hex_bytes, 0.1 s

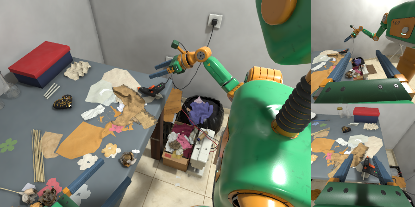R -9 558 704, -79 55 26, 34 5 94, 61. L -109 471 207, 58 7 81, 81 -11 -57, 80. Camera 728, -1 74 68, 100 1 0

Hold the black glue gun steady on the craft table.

7998418D576E7648483CD800800800800800800000
